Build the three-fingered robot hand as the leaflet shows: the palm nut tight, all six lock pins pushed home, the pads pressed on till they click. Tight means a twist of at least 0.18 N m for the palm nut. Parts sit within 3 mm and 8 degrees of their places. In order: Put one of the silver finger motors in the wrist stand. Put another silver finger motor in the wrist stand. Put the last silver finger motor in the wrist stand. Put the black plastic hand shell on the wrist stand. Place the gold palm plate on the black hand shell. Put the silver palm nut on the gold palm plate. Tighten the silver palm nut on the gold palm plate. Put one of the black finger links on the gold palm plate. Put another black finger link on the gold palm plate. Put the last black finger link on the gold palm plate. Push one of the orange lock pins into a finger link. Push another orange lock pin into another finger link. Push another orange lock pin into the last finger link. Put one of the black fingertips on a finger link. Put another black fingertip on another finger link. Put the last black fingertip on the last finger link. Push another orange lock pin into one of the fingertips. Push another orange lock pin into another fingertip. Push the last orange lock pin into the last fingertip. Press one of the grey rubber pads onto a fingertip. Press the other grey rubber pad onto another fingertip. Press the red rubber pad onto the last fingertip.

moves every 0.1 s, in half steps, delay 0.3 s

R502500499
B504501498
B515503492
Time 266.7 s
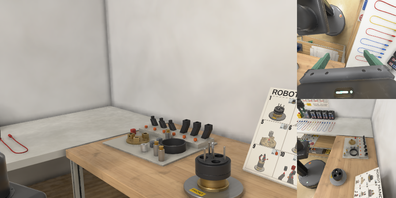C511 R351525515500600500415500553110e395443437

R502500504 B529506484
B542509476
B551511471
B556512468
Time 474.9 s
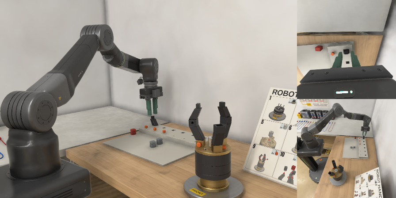C511 R501597642502600498574500567026e450501572

R501500497
hold
hold
R499498498500500500474
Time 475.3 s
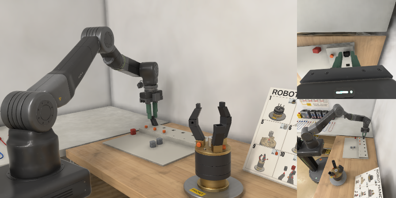C511 R501600641502600498574500567026e451503573

hold
hold
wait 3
R501492497
R499482498
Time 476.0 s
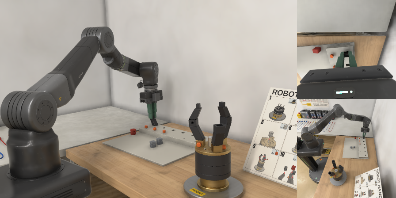C511 R501600641502600498574500567013e451503573

R499470498
R499460498
R501448493500502500500
R503436483
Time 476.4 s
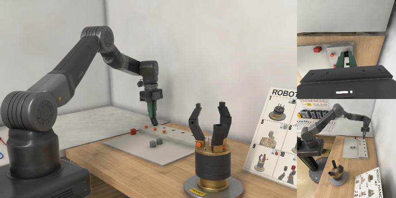C511 R501597642502600498574500567013e450502573

R507420465500504500500
R513406446501506502500
R516398434501508502500
R518396426498508501500
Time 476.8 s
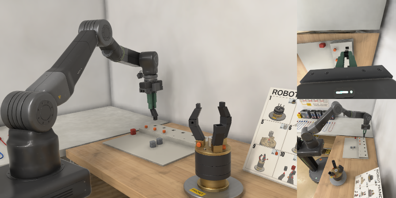C511 R501584638502600498575500566013e449493568

R519398423498508501500
R519398423501510502500
R519398423501510502500
R519400423498510501500
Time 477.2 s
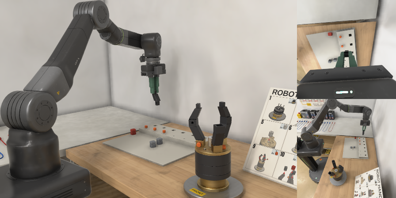C511 R505564625501600498578500562013e449481558

R520408420498512501500
R521418413501512502500
R522430406501510502500
R523444401501510502500
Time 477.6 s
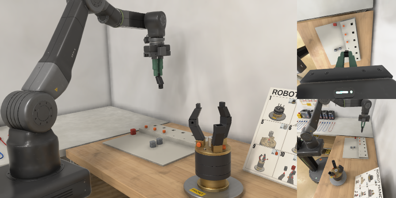C511 R510540606500600499584501555013e447466540

R527462394500512500500
R528476387500512500500
R529488382500510500500
R529494377500512500500
